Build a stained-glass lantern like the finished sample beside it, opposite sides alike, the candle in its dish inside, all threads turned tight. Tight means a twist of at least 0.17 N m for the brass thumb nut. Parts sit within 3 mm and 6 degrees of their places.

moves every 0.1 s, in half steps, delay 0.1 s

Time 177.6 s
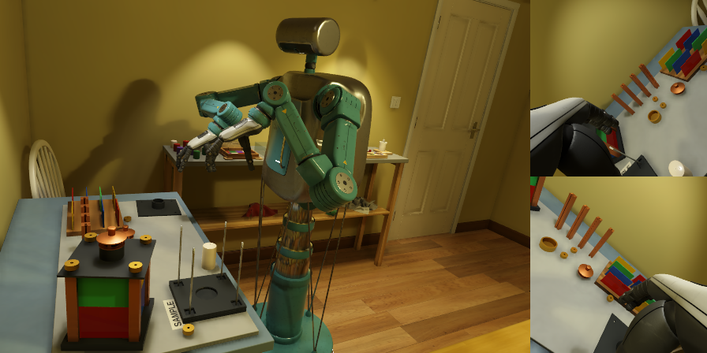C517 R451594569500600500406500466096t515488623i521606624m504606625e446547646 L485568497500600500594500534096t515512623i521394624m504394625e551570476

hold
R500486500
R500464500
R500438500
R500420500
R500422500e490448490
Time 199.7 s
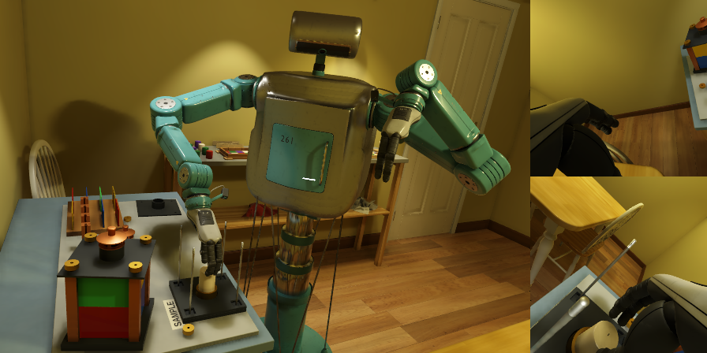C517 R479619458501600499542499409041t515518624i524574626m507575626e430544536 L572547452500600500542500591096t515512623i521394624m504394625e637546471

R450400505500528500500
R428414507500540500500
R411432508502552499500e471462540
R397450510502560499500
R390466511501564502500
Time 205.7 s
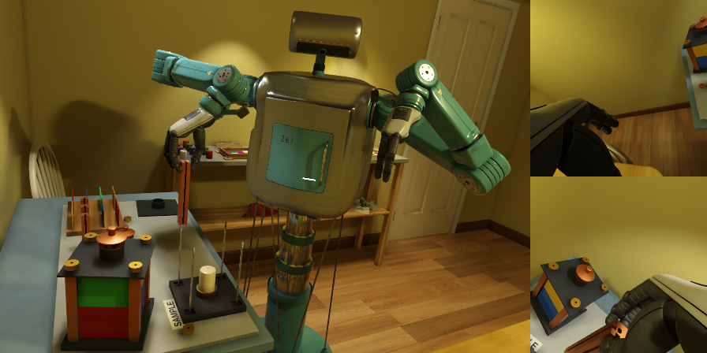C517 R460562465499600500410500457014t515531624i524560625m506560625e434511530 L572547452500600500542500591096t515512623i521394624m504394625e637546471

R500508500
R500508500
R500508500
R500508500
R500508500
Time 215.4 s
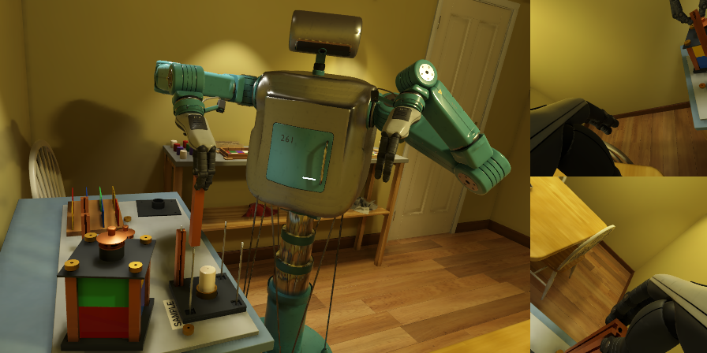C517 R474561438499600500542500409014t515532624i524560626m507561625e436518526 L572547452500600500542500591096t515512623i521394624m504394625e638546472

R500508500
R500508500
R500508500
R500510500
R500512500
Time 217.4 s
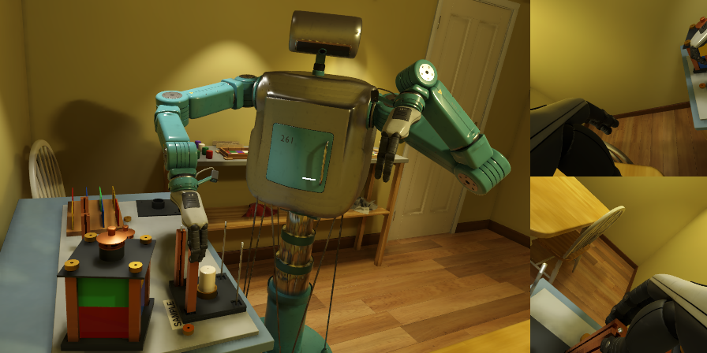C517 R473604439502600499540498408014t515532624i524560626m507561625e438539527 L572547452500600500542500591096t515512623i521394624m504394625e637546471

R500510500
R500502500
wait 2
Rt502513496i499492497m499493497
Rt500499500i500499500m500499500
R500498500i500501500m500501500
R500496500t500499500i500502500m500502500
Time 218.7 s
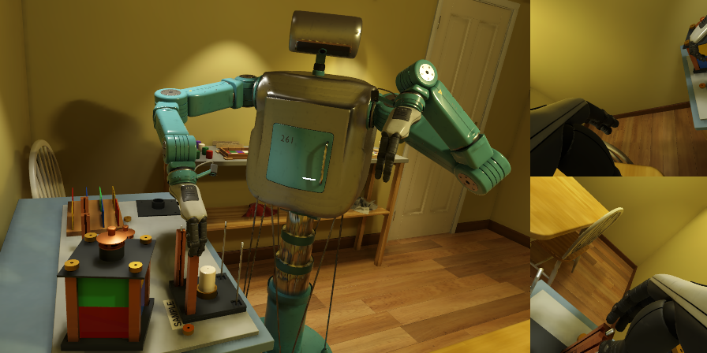C517 R471598439502600498540498408025t515527625i524566626m507566626e435537528 L573547452500600500542500591096t515512623i521394624m504394625e637546471

R400470554t500494500m500506500e447488565
R389484558e451496569
R388492559501498502500e459500567
R388496559e466500562
R388498559
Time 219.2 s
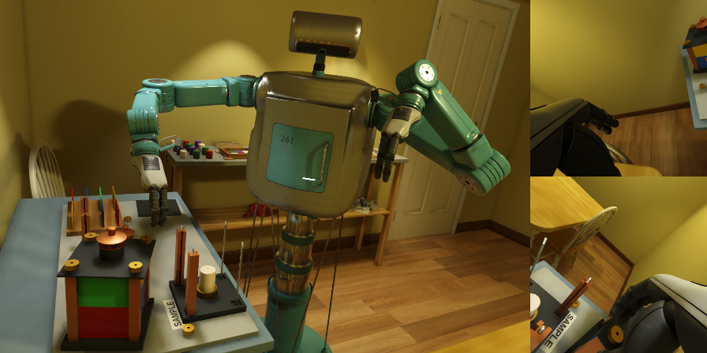C517 R445589453501600498541498409045t515517624i524576625m507576625e422532545 L572547452500600500542500591096t515512623i521394624m504394625e637546471

R389502560 L500500500
R389504560503498500500
R389508558
R391514556501498502500
R398524553e497506515
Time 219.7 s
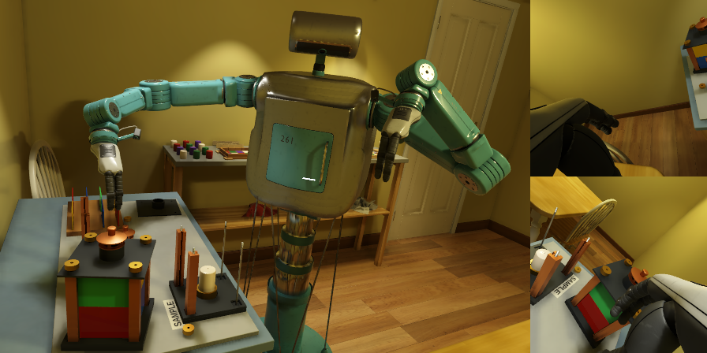C517 R414590469501600499542499409045t515517624i524576625m507577625e416534559 L572547452500600500542500591096t515512623i521394624m504394625e637546471

R412532547
R442540530
R473542514501498502500
R493526504
hold
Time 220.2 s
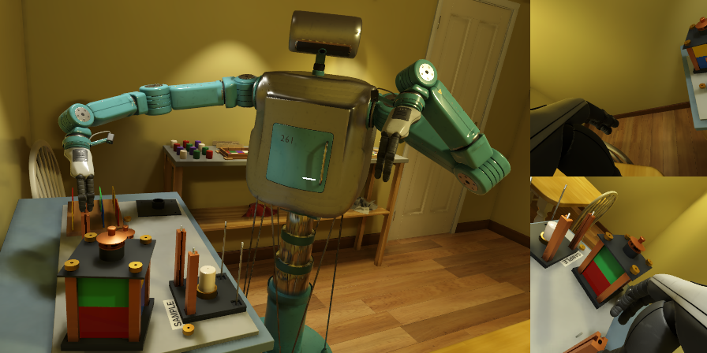C517 R395598479501600499543499410045t515517624i524576625m507577625e416538560 L572547452500600500542500591096t515512623i521394624m504394625e637546471

hold
R502522499501502502500t500504500i500497500m499497500
R502544499t500506500i500495500m499495500
R502546499501500502500t500506500m500495500
R500536500t500505500i500495500m500495500
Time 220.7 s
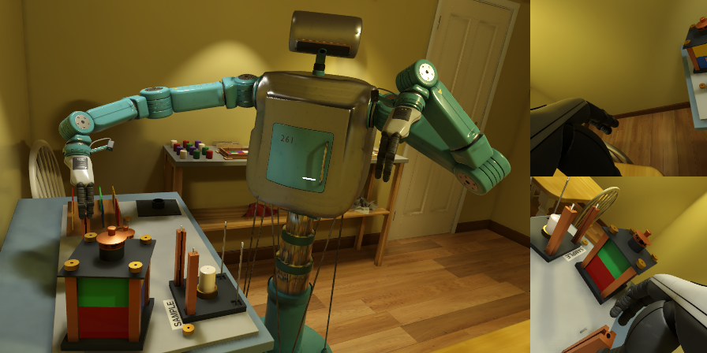C517 R395604479500600500543500410039t515520624i524574625m506574625e417541558 L572547452500600500542500591096t515512623i521394624m504394625e637546471

R500520500t500504500i500495500m500495500
Rt500504500i500495500m500495500
Rt500504500i500495500m500495500
Rt500505500i500495500m500495500
Rt500505500i500495500m500495500
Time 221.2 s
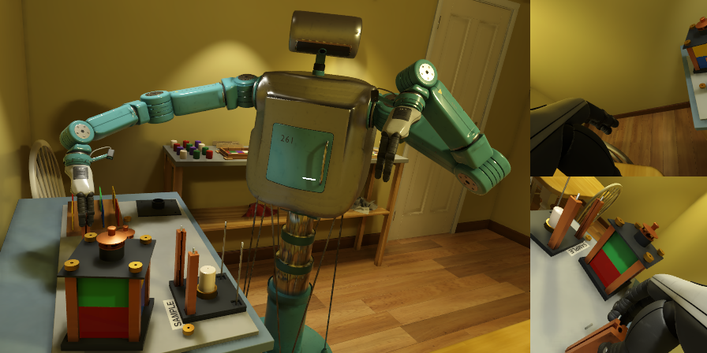C517 R395609479500600500543501410025t515526625i524566625m506566625e418543557 L572547452500600500542500591096t515512623i521394624m504394625e637546471

Rt500505500i500495500m500495500
Rt500502500i500495500m500495500
Rt500506498i499498499m500497498
R500498500t501516495i498494498m500494497
R500480500t503526491i498491496m499490495
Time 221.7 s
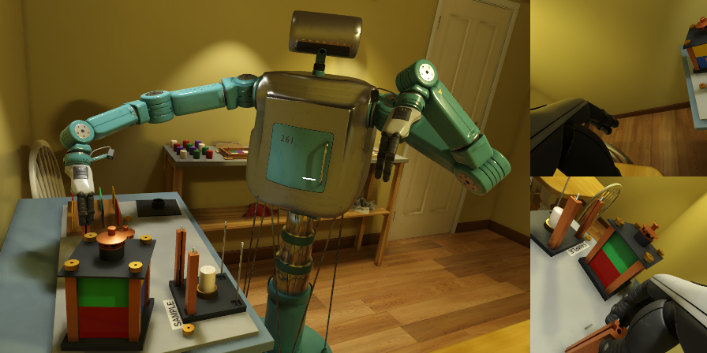C517 R395609479499600500543501410017t515529625i524561626m506561626e418543557 L572547452500600500542500591096t515512623i521394624m504394625e637546471

R503454500500502500500t503526490i498488496m499489495
R520434499500510500500t503526490i498487495m499487494
R543424498500522500500e476452556
R571428498500534500500e478448565
R591438497500544500500t502525490e485454557
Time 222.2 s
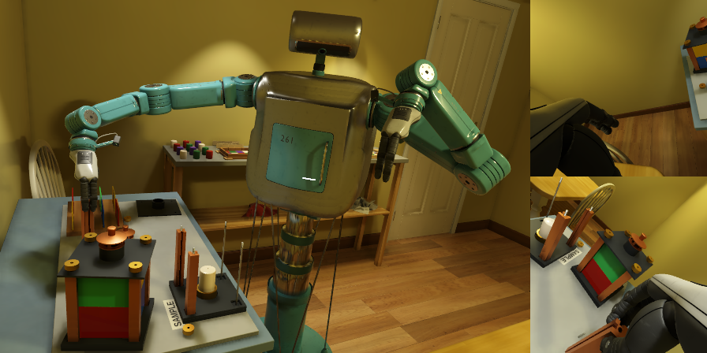C517 R399596478499600501535501407014t515532624i523561625m506561625e415536565 L572547452500600500542500591096t515512623i521394624m504394625e637546471

R601446497499548498500e491462536
R601448497500548497500
R604448497500550497500
R606448496500552497500
R607446495499554498500
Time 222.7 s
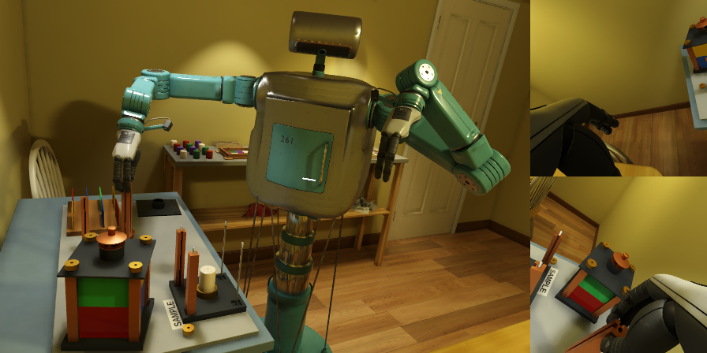C517 R425581478499600501494501400014t515532624i523561625m506561625e412526573 L572547452500600500542500591096t515512623i521394624m504394625e637546471

R607446495499554498500
R608448496500554500500
R608448496502554499500
R608448496502556499500e553460381
R610450498502556499500e570448380
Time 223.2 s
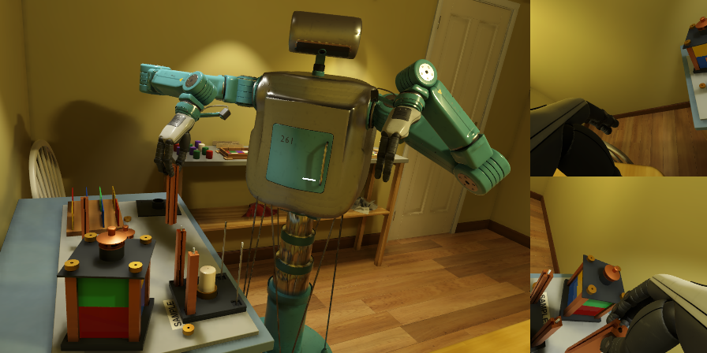C517 R454567478500600501447500415014t515532624i523561625m506561625e417521553 L572547452500600500542500591096t515512623i521394624m504394625e637546471

R610452498500554500500e586432388 Le501498502
R607456497500552500500e600418402
R588472497502546499500e595428427
R567486497500536500500e579446451
R540512501500520500500e550472472
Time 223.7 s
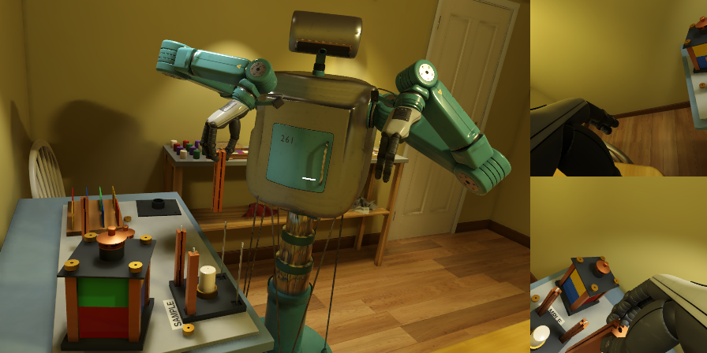C517 R481556477500600501414501449014t515532624i523561625m506561625e440503526 L573547452500600500542500591096t515512623i521394624m504394625e637546471

R516530500e525482490
R502528499502502499500e509490498
hold
hold
hold
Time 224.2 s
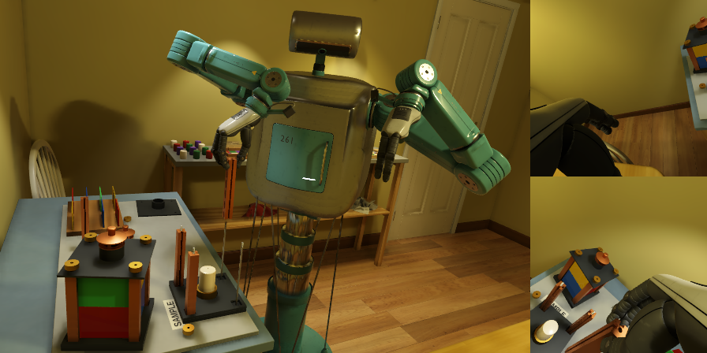C517 R487560477500600501409501458014t515532624i523561625m506561625e448499523 L572547452500600500542500591096t515512623i521394624m504394625e637546471

hold
R497502500
R496506498e500494503
R497508497e505484503
R499506498e507486502
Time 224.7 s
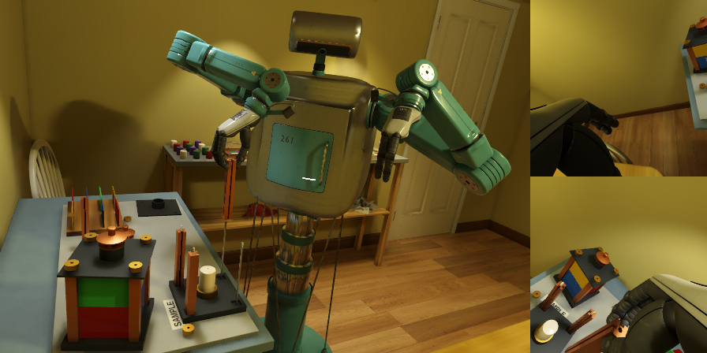C517 R486561477500600501409501457014t515532624i523561625m506561625e447498523 L572547452500600500542500591096t515512623i521394624m504394625e637546471

R500506500e503494500
R500508500e502500499
R500510500
R500510500t501525491
R500508500
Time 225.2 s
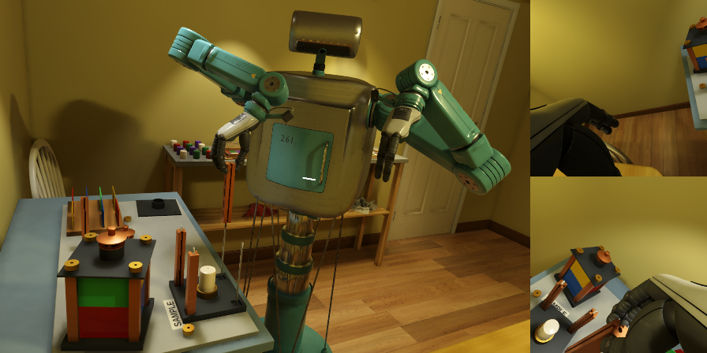C517 R486563477500600501409501458014t515532624i523561625m506561625e448497523 L572547452500600500542500591096t515512623i521394624m504394625e637546472

R500508500
R500506500
hold
hold
R501522502498500501500
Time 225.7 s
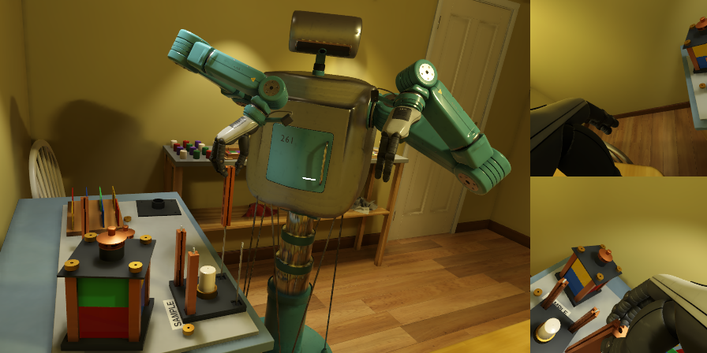C517 R486565477500600501410501457014t514532624i523561625m506561625e448498522 L572547452500600500542500591096t515512623i521394624m504394625e637546472

R504546502
R503570500498500501500
R500584500
R500594500e511548478
R500596500
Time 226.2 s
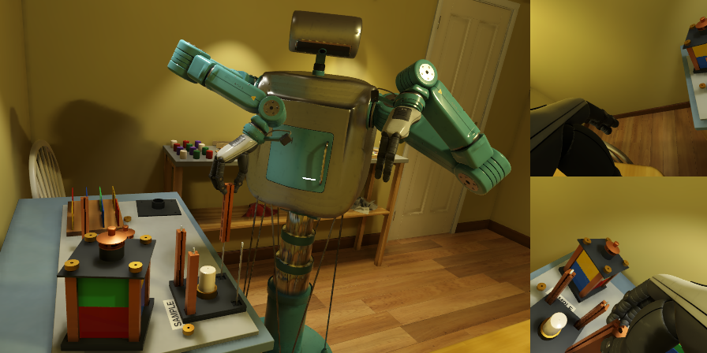C517 R486579477500600500409500458014t514532624i523561625m506561625e449506519 L572547452500600500542500591096t515512623i521394624m504394625e637546472

R500590500
R500580500e502564490
R501560502e499560496
R501542502e499542498
R500528500
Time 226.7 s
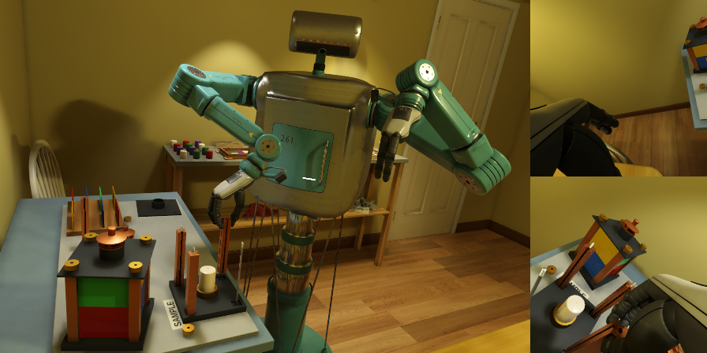C517 R487602477500600500410500457014t514532624i523561625m506561625e451522515 L572547452500600500542500591096t515512623i521394624m504394625e637546472

R499520498
R498512501
hold
hold
hold
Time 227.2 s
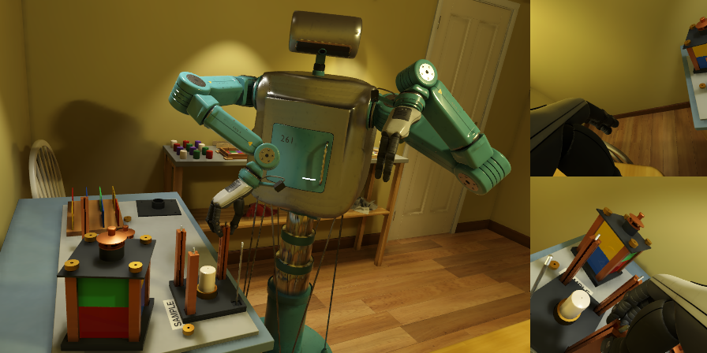C517 R486606477500600500409500458014t514532624i523561625m506561625e451525515 L572547452500600500542500591096t515512623i521394624m504394625e637546471

R500500500t502519493i499491497m500490496
Rt501507498i500497499m500497499
Rt500499500i500501500m500501500
R500496500t500499500
R500478500t500499500i500502500m500502500
R497458500500502500500t500498500i500502500m500502500
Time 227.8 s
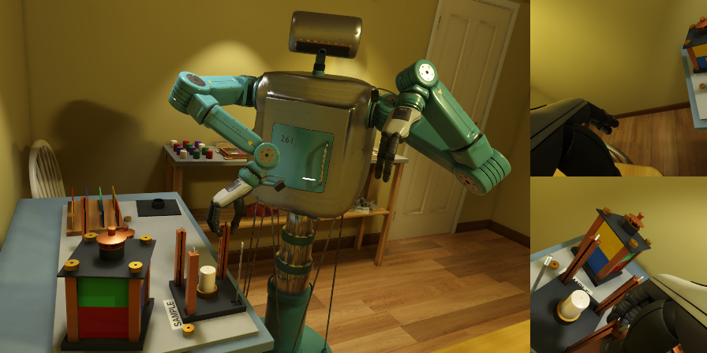C517 R486606477500600500409500457018t514529625i524563625m506563626e451525515 L572547452500600500542500591096t515512623i521394624m504394625e637546471

R477440506500510500500t500494500i500506500m500506500
R452434514500520500500t501489500i500511500m500510500
R421448524500534500500t501489500i500511500m500511500e451464538
R398468530500544500500t501493500e443474547
R385482533500550500500
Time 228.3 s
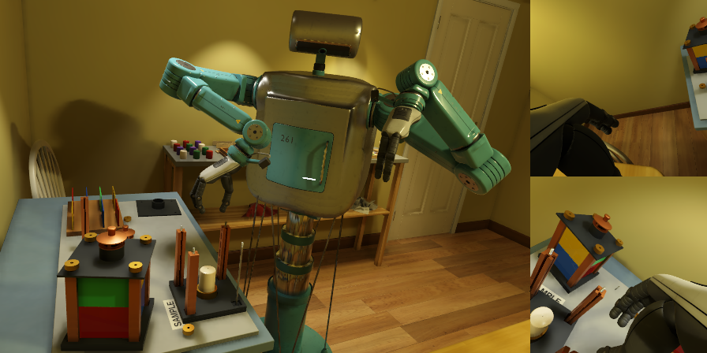C517 R474591480500600500403500475041t515519625i524574625m506574626e443517521 L572547452500600500542500591096t515512623i521394624m504394625e638546472

R383490534503550500500
R385492533501550502500
R385496533500550500500e455498555
R385498533500550500500e461498553
R385498533500550500500e465500552
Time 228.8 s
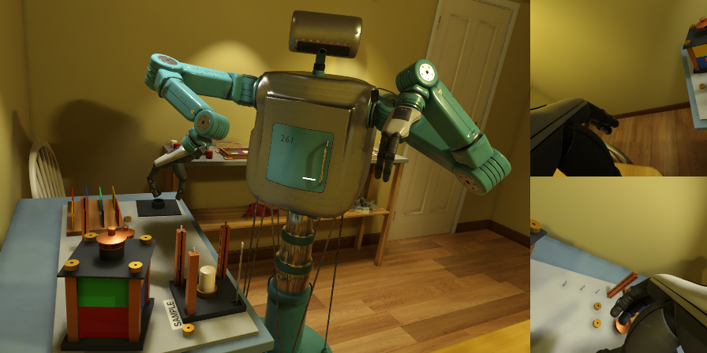C517 R442589489501600500402501522044t515517625i524576625m506576626e428516536 L572547452500600500542500591096t515512623i521394624m504394625e638546472

R385502533501550502500
R385502533501550502500
R385504533501550502500
R385506533500548500500
R385510533498548501500e491512515
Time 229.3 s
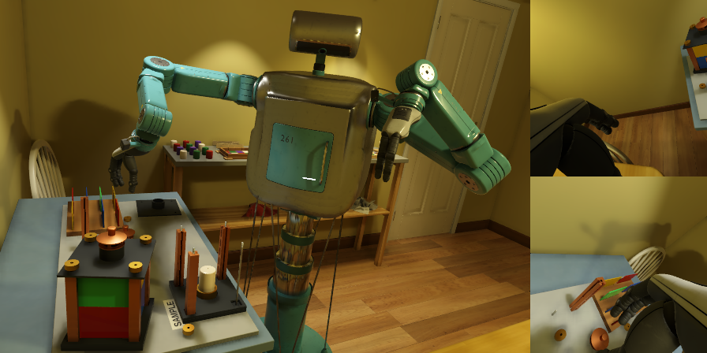C517 R411590497501600501423500564044t515517625i524576625m506576626e420518548 L572547452500600500542500591096t515512623i521394624m504394625e638546472

R387514533500548503500e498514501
R398522530500544503500
R411530524501538502500
R443536516501524502500
R474538506498512501500
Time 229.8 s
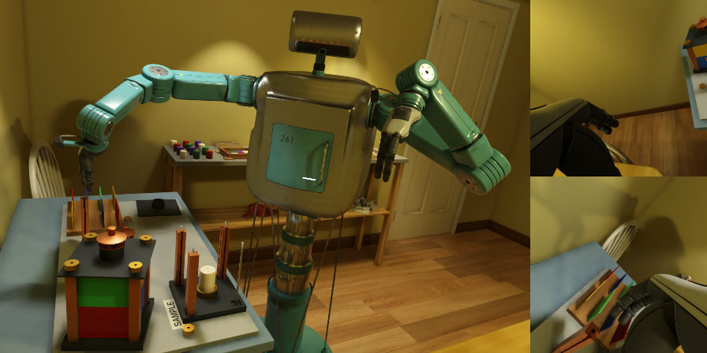C517 R384595505501600501454500589044t515517625i524576625m506576626e420524547 L572547452500600500542500591096t515512623i521394624m504394625e638546472

R493524501
hold
hold
R500522497501500502500t500504500i500498500m500497500
R499544498t500507500i500495500m500494500
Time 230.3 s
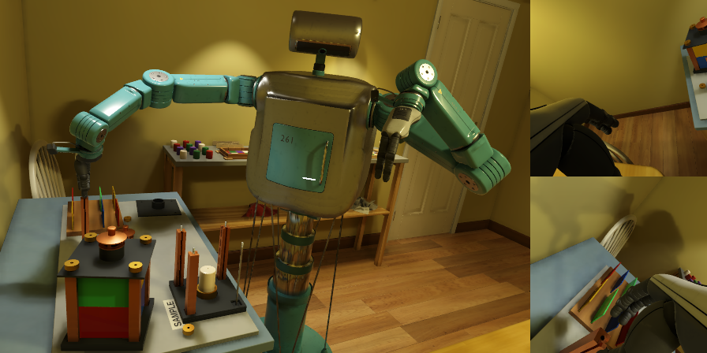C517 R382600506500600500457500590044t515517625i524576625m506576626e421528545 L572547452500600500542500591096t515512623i521394624m504394625e637546472

R500548500
R500536500t500505500i500496500m500494500
R500520500t500505500i500496500m500494500
Rt500505500i500496500m500494500
Rt500505500i500496500m500494500
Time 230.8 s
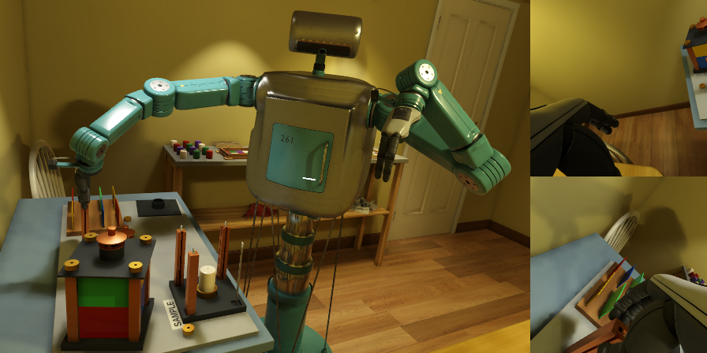C517 R382609505500600500457500590027t515526625i524569625m506567626e423534542 L572547452500600500542500591096t515512623i521394624m504394625e637546472

R500500500t500505500i500496500m500494500
Rt500505499i500496500m500494499
Rt500503499i500496500m500499499
Rt499500499i500496500
Rt499500500i500495500
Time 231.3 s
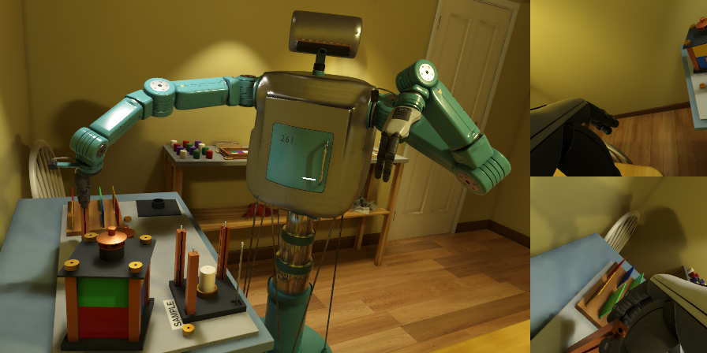C517 R382609505500600500457500590018t516530624i524564625m506562626e423534542 L572547452500600500542500591096t515512623i521394624m504394625e637546472

R500496500t500506499i500498500m500496499
R500476500t502517495i499495498m500492497
R502452499500498500500t503526490i498491496m499488495
R513424494500490500500t503526490i498489495m499488494e483444524
R528406487500478500500i498488496m499487495
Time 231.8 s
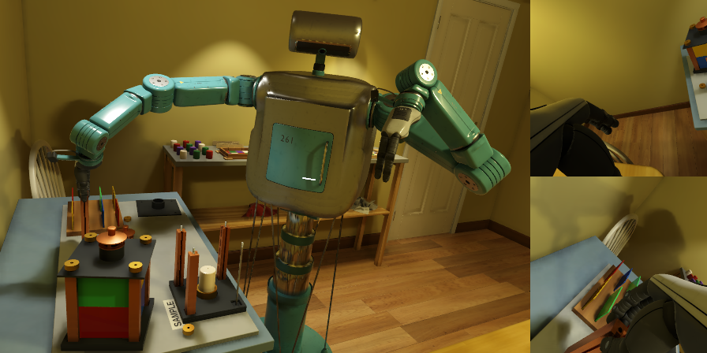C517 R382602505500600500455500589014t516533624i523562625m506561625e422531544 L572547452500600500542500591096t515512623i521394624m504394625e637546472

R554408474500460500500m499487494
R578422462500442500500
R589436457500432500500
R594446456500428500500e497458513
R594454456502428499500e505462503
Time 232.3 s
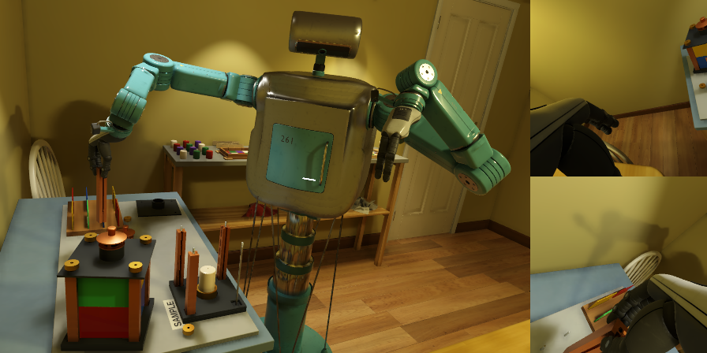C517 R400581497499600500419499559014t516533624i523562625m506561625e418516552 L572547452500600500542500591096t515512623i521394624m504394625e637546471

R592458455502428499500e507464499
R592462455500428497500
R592462455499428498500
R592466458500430500500
R592466455502430499500e513476487
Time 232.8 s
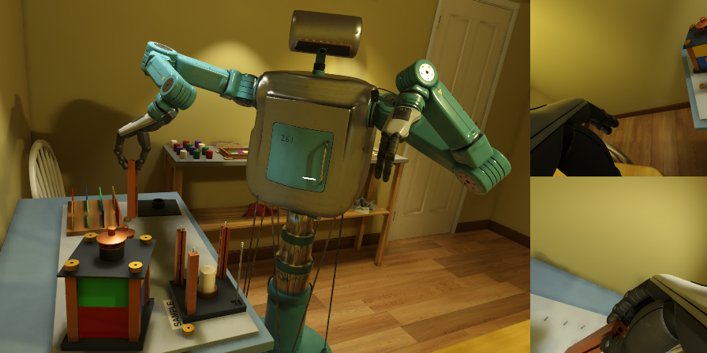C517 R425570485499600499400499496014t516532624i523562625m506561625e420507551 L572547452500600500542500591096t515512623i521394624m504394625e638546472

R591466453500428497500e514478486
R592468455499428498500e514480486
R591470456499430498500e514480486
R591470456500430500500
R591472456500428500500
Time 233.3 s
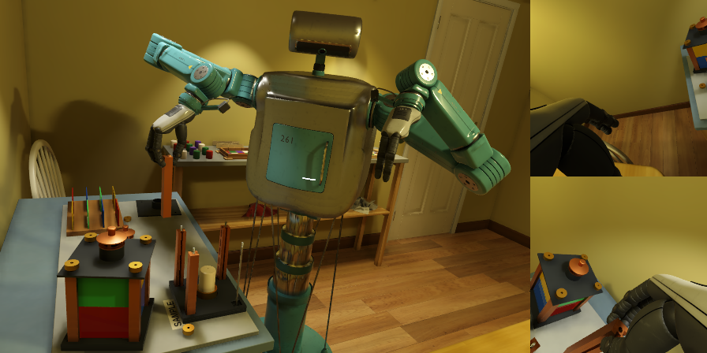C517 R450562473500600500424499435014t516532624i523562625m506561625e424501547 L572547452500600500542500591096t515512623i521394624m504394625e637546471

R591472456500428497500
R591474456500428497500
R592476455499428498500e521496469
R592478455499430498500e526494466
R590478455499430498500
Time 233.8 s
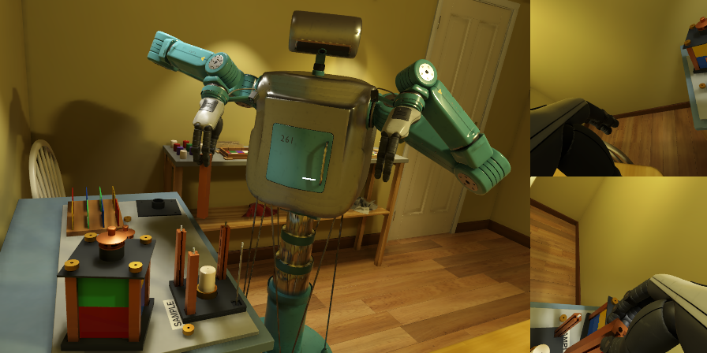C517 R475555462500600500481500402014t516532624i523562625m506561625e429500541 L572547452500600500542500591096t515512623i521394624m504394625e637546471

R590484455499430498500t501524491
R587494457500432500500
R570510466500444500500
R548528476499460498500
R524538488499480498500
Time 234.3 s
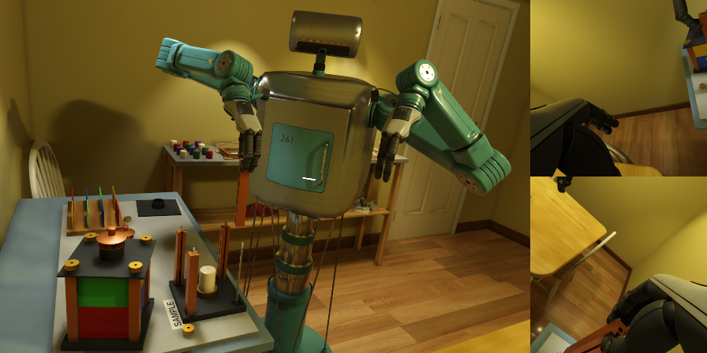C517 R497554452500600500538500408014t515532624i523562625m506561625e438504529 L573547452500600500542500591096t515512623i521394624m504394625e637546471

R506540498
R500526500
R500510500500500500500
Re500494503
hold
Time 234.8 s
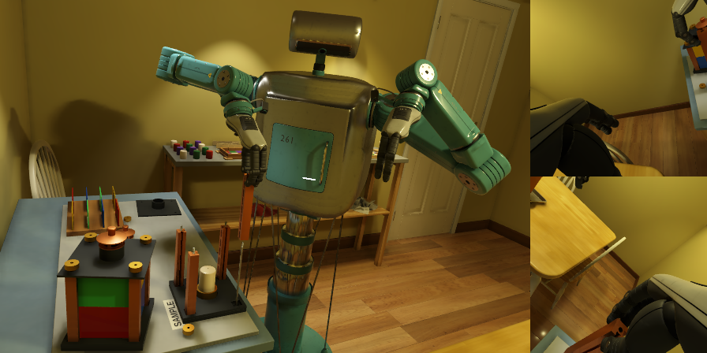C517 R499561451500600500543500410014t515532624i523562625m506561625e439509526 L572547452500600500542500591096t515512623i521394624m504394625e637546472

hold
hold
R500502500
R498508501
R498510501
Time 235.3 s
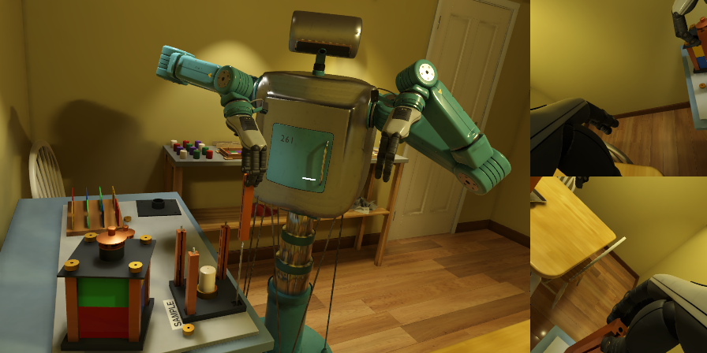C517 R499561451500600500543500410014t515532624i523562625m506561625e439508526 L572547452500600500542500591096t515512623i521394624m504394625e637546471

R500510500
R500510500
R500510500
R500510500
R500508500
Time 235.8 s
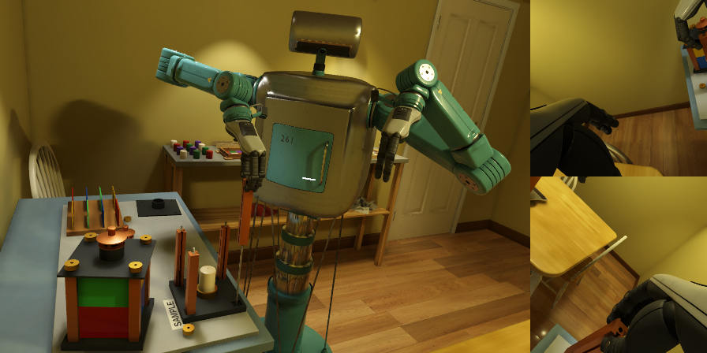C517 R499564451500600500543500410014t515532624i523562625m506561625e438510526 L572547452500600500542500591096t515512623i521394624m504394625e637546471

R500504500
R500502500
R500500500
hold
R500502500
R501522502500494500500
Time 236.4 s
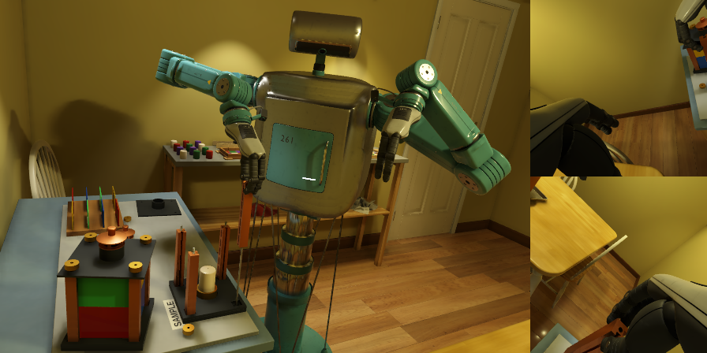C517 R499565451500600500543500410014t515532624i523562625m506561625e438511526 L572547452500600500542500591096t515512623i521394624m504394625e637546471

R503546503498488501500
R501568502498490501500e497530497
R501584502
R500594500
R500596500
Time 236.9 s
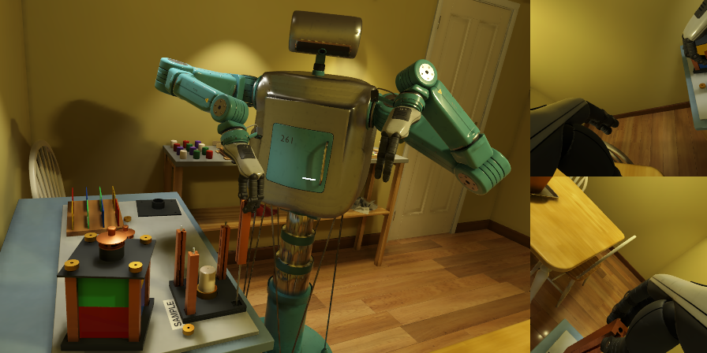C517 R499579451500600499549499413014t515532624i523562625m506561625e438518524 L572547452500600500542500591096t515512623i521394624m504394625e637546471

R500592500
R500582500e507544496
R500562500e509530495
R500542500
R500528500
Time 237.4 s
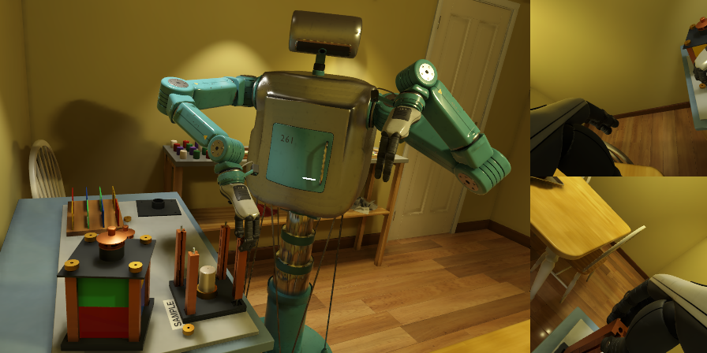C517 R499602451500600499549499413014t515532624i523562625m506561625e440530523 L572547452500600500542500591096t515512623i521394624m504394625e637546472

R500520500
hold
R500502500
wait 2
Rt501512496i499494498m500493497
Rt500501500i500499500m500499500
Rt500499500i500501500m500501500
R500496500t500499500i500502500m500502500
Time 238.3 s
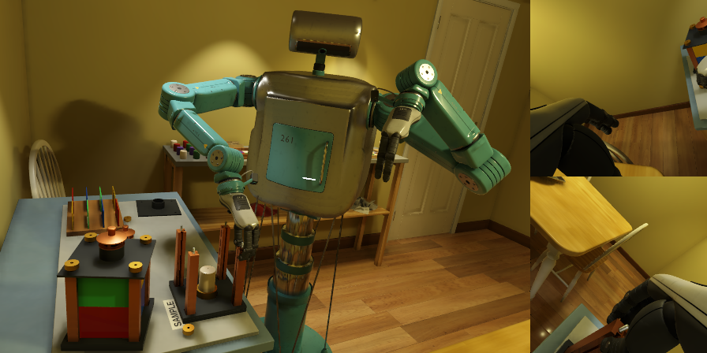C517 R499606451500600499549499413016t515531624i523562625m506561625e441533522 L572547452500600500542500591096t515512623i521394624m504394625e638546472

R498478501t500499500i500502500m500502500
R500454500t500498500i500503500m500503500
R500426500t500496500i500504500m500503500
R500406500i500502500m500503500e489442506
R500398500e492438506
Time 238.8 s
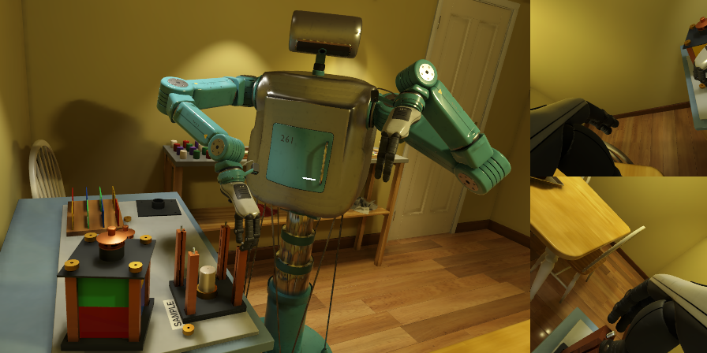C517 R499597451500600499548499413023t515528624i523566625m506565625e439528523 L572547452500600500542500591096t515512623i521394624m504394625e638546472

R500402500i501500500m500502500e495446507
R500422500e496456508
R501446502
R500472500
hold
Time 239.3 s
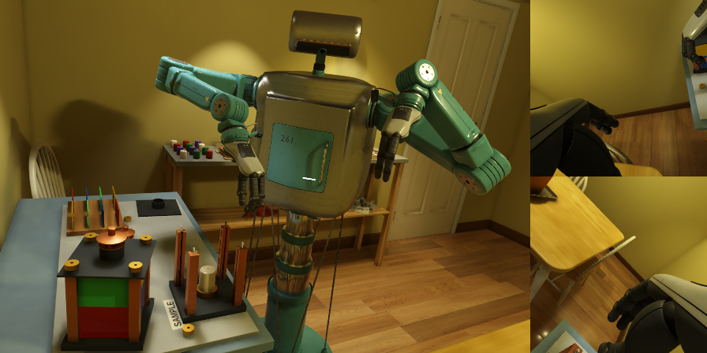C517 R499575451500600499549499413027t515526624i524567625m506568625e438515525 L572547452500600500542500591096t515512623i521394624m504394625e637546472

hold
hold
hold
R502500499 L500504500
R502498499e497506500 L499512498e507504499
Re496510501 L499520498e509508498
